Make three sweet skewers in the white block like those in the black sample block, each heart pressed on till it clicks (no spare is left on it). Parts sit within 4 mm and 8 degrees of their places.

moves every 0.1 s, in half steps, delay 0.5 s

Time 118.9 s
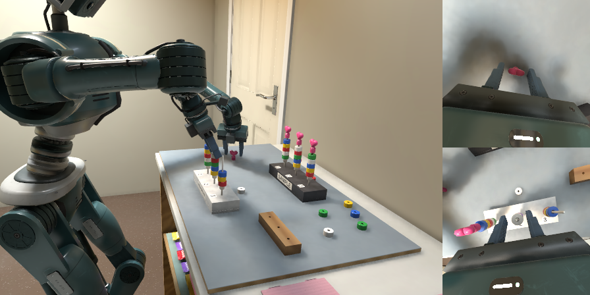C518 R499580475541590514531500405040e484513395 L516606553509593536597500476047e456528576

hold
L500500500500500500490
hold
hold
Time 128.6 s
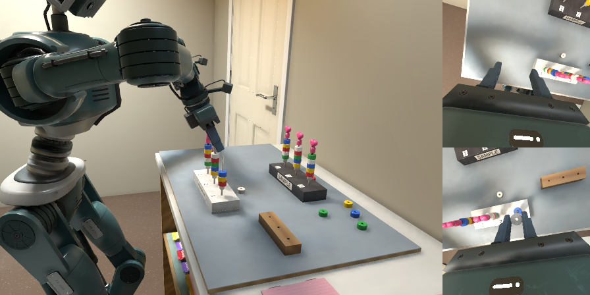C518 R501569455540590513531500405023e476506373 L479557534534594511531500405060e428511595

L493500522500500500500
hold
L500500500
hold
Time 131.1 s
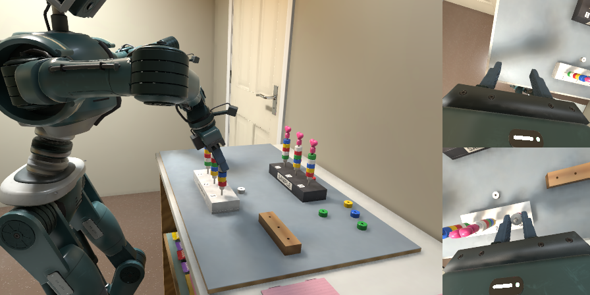C518 R505583457540591514531500405028e478514377 L471557555533594511531500405060e401519601

R506464499
R525458496
R548466493501500498500
R570494490501500496500
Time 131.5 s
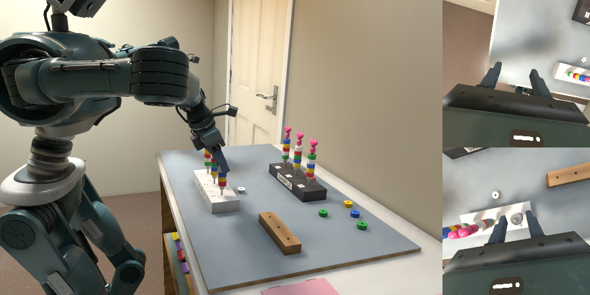C518 R505583457540591514531500405040e478514377 L471557555533594511531500405060e401519601

R587524487502500494500e505516506
R592540486502500494500e509524512
R592544486502500491500e509528512
R594544487502500491500e511532518
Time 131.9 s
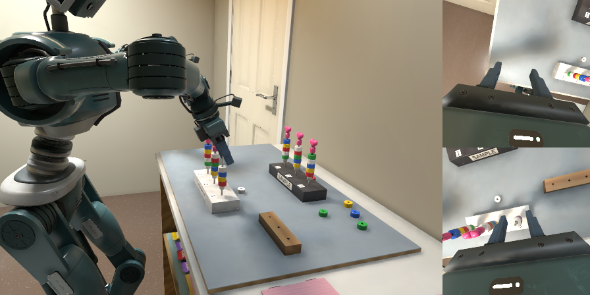C518 R509576456540590514531500405040e478511376 L471557555533594511531500405060e401519601

R594542487503500492500e512534521
R592542486503500492500e514534528
R592544486502500491500e512534531
R594544487502500491500e513536540
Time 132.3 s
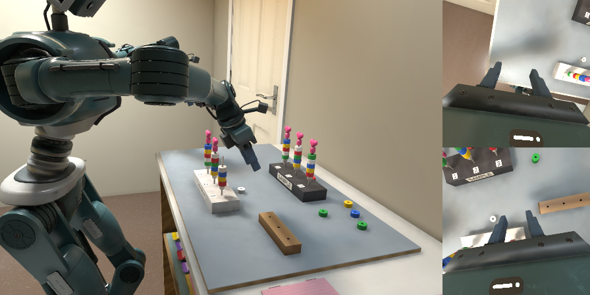C518 R530582453545588515531500405040e479515377 L471557555533594511531500405060e401519601

R594544487502500491500e513542547
R591544488503500492500e511546553
R583546489502500494500e510548564
R558542493
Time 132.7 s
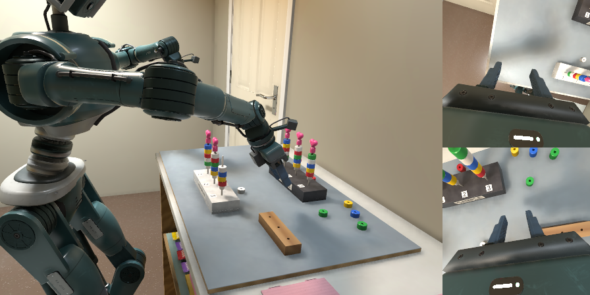C518 R551591451549585516531500405040e482523383 L471557555533594511531500405060e401519601

R530536497500500497500
R511522498
hold
hold
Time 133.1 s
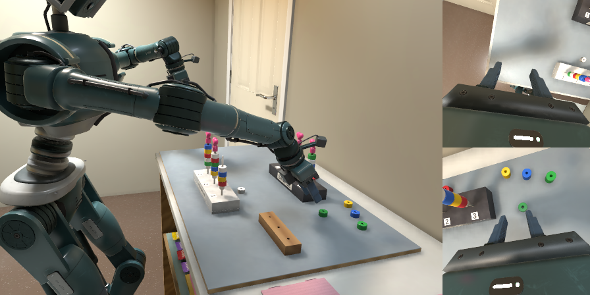C518 R571601448553583518531500405040e484533396 L471557555533594511531500405060e401519601

R500500500
hold
R503506500
R504514498
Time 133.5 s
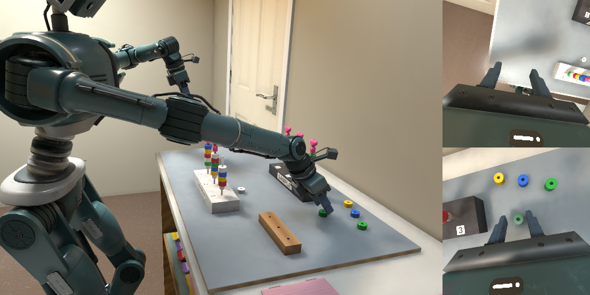C518 R575606448554582518531500405040e484537401 L471557555533594511531500405060e401519601

R501518498
R500514500
R500508500
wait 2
R500500500500500500480
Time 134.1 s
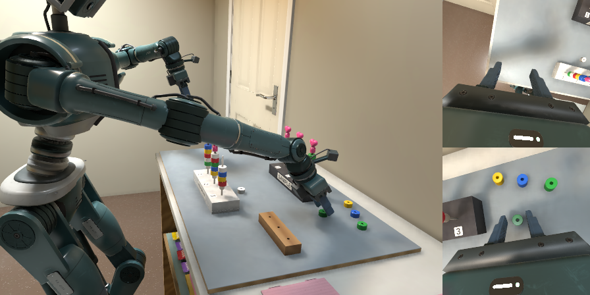C518 R576608447554582518531500405040e484539402 L471557555533594511531500405060e401519601

hold
hold
hold
hold
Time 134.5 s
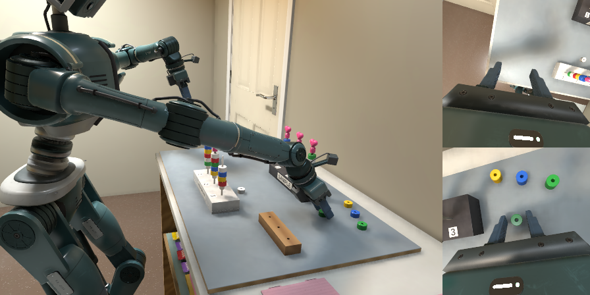C518 R576610447554582518531500405040e484539403 L471557555533594511531500405060e401519601

hold
R497480500500500500497
R489458502
R464444505
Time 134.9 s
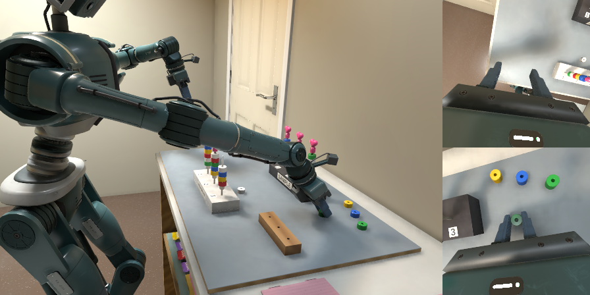C518 R576610447554582518531500405022e484539403 L471557555533594511531500405060e401519601

R435440507
R416440510
R407446511
R406450513
R404452511502500501500
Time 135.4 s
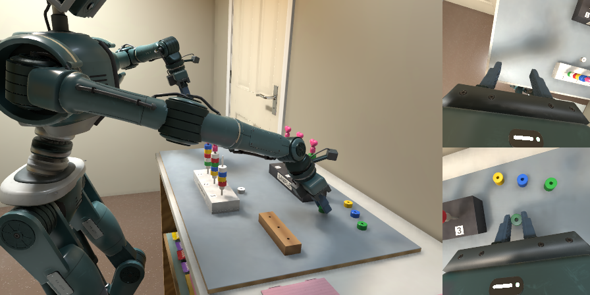C518 R574604448554582518531500405022e484533396 L471557555533594511531500405060e401519601

R404450511e479462457
R404450511
R403452513
R405450514
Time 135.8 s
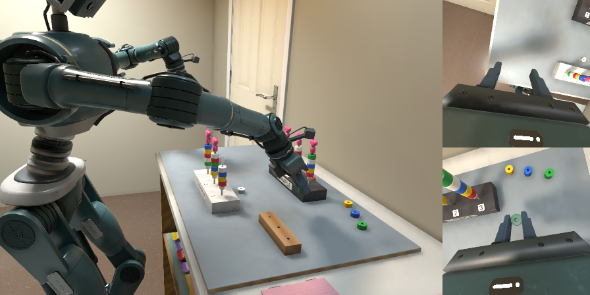C518 R555591449555582518531500405022e481522381 L471557555533594511531500405060e401519601

R404450511e488468486
R404452511e490466490
R406458513e494472495
R409468512e498478503
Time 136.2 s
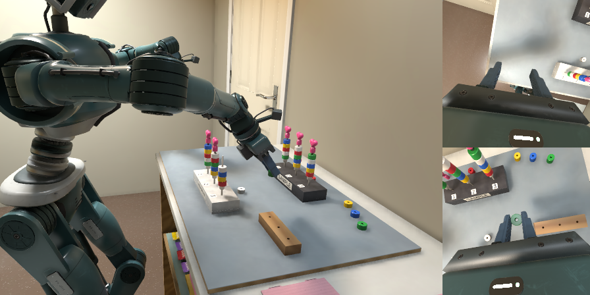C518 R536581451555582518531500405022e478517374 L471557555533594511531500405060e401519601

R433490510
R462512507
R486516502
R494508501
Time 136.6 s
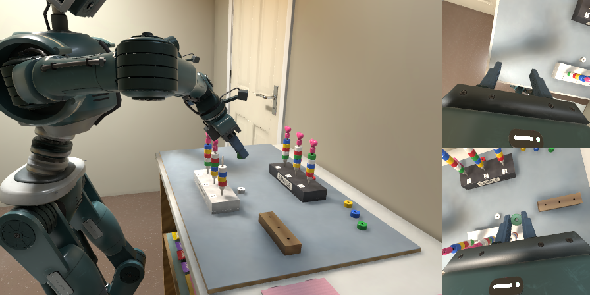C518 R512569454555582518531500405022e474509370 L471557555533594511531500405060e401519601

hold
hold
R515502503
R526504505
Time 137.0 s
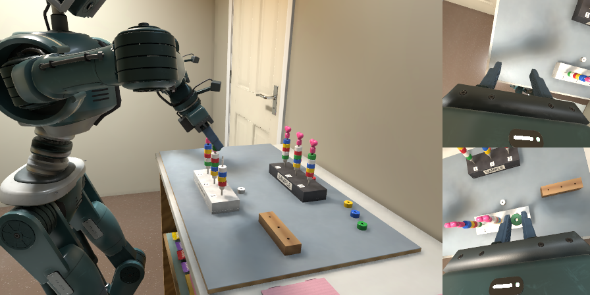C518 R500568455555582518531500405022e475508372 L471557555533594511531500405060e401519601

R525508506
R519510504
R510510503
R504510501
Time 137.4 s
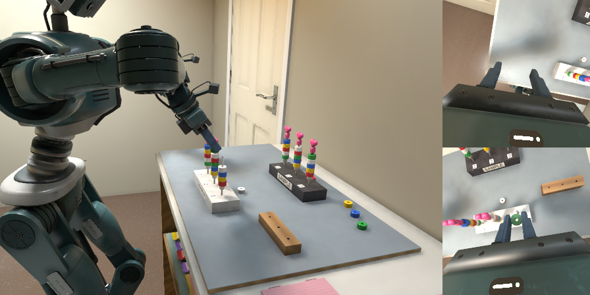C518 R500568455555582518531500405022e475509372 L471557555533594511531500405060e401519601

R500514500
R500520500
R500528500e503508502
R500534500
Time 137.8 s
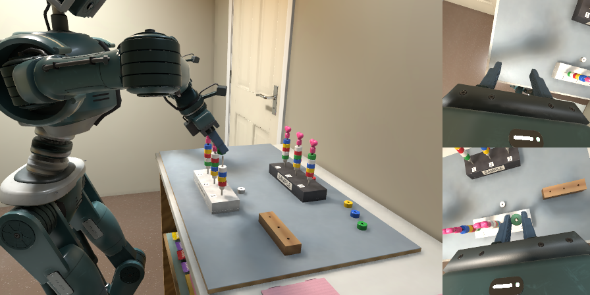C518 R505570456554582518531500405022e476510373 L471557555533594511531500405060e401519601

R500528500
R498518499500500500518
hold
R500502500
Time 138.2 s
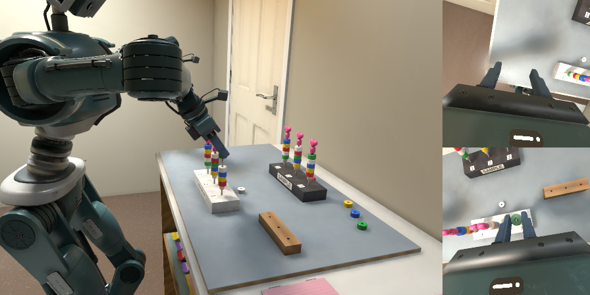C518 R505574457554582518531500405022e477512374 L471557555533594511531500405060e401519601

hold
R500500500
hold
hold
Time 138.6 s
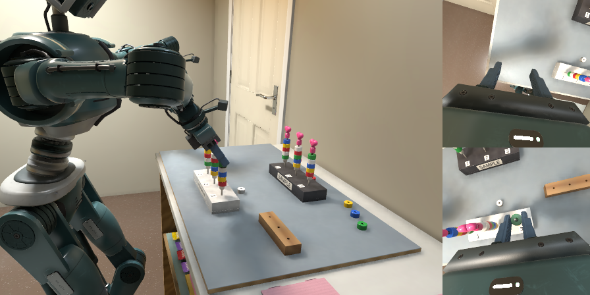C518 R505579456555582518531500405027e477515374 L471557555533594511531500405060e401519601

R500480500
R502458494
R510440470499500504500
R517434443498500509500
R523450418497500510500e444472431
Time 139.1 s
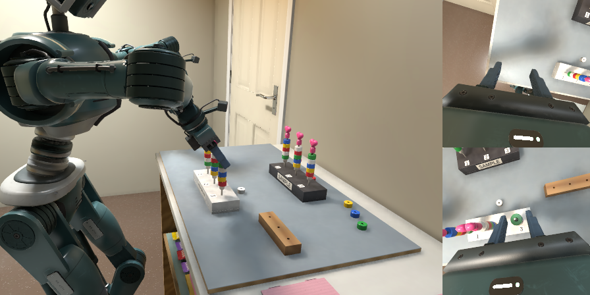C518 R505579456555582518531500405040e477515374 L471557555533594511531500405060e401519601

R527470403496500512520
R529480400495500514500
R531482398495500514500
R529482397495500514500
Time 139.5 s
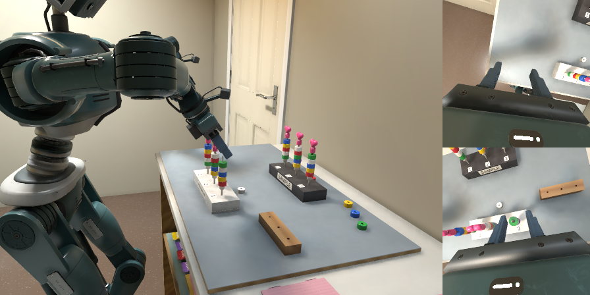C518 R507567450552584517531500405040e472509366 L471557555533594511531500405060e401519601

R529482397494500515500
R529482397495500514500e462498474
R529482404497500510500
R523486422497500508500
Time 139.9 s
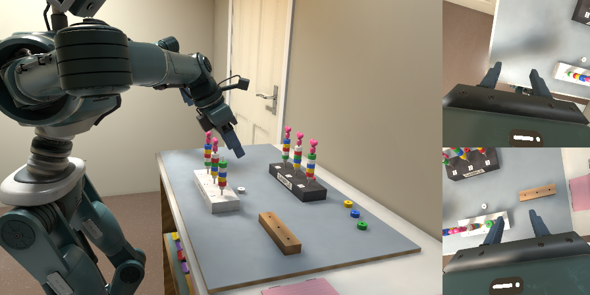C518 R513562431545588515531500405057e462508355 L471557555533594511531500405060e401519601

R515490446
R507496473
hold
hold
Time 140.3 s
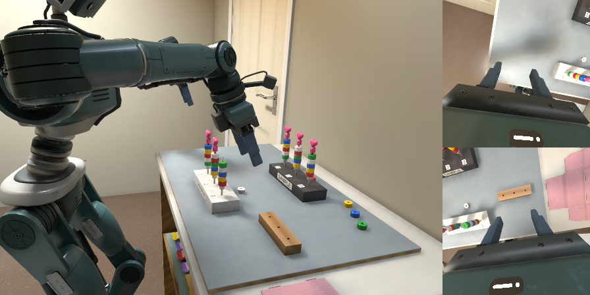C518 R520558406534593512531501405060e449509345 L471557555533594511531500405060e401519601

hold
hold
B500500499
B499501493
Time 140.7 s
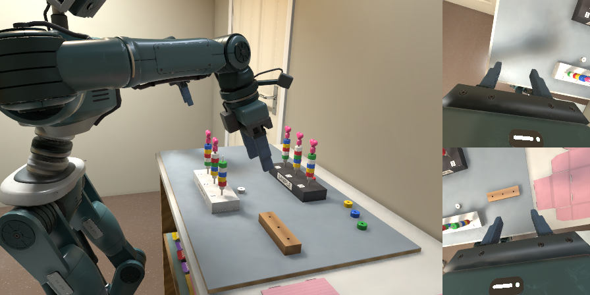C518 R523556399533594512531501405060e447510344 L471557555533594511531500405060e401519601

B497504480
B496508466
B495511454
B494513443
B493515435
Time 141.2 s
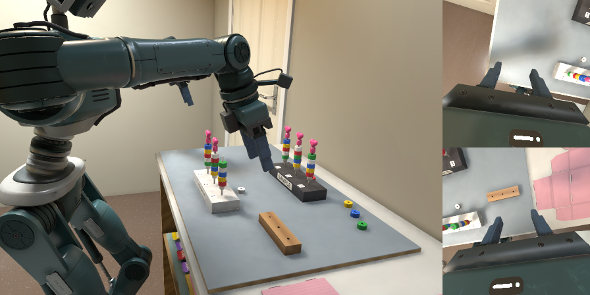C518 R522556398533594511531500405060e446510343 L472557555533594511531500405060e402519602

B492516431
R500500500499500502500 B492516428
B493516428
B493515433
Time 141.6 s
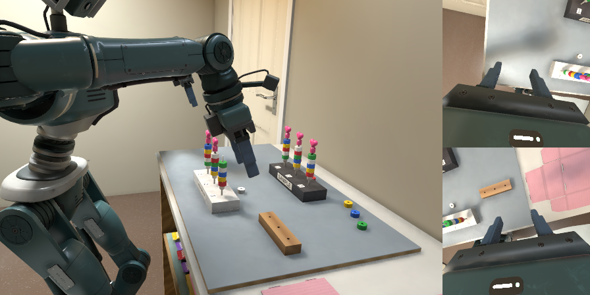C518 R512556387534594507520500402060e427510341 L479557549534594507520500402060e418519603

B493514440
B494512448
B496509459
B497506472
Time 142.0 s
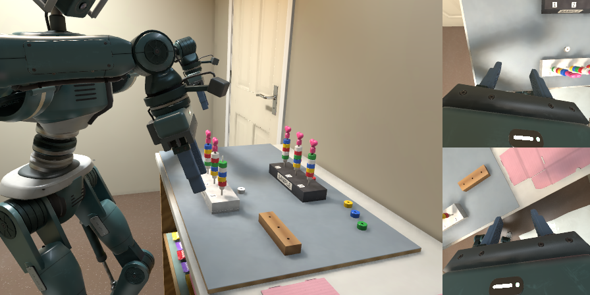C518 R488556370534594499498500400060e395510344 L491557535534594499498500400060e443519601

B498503486
hold
hold
hold
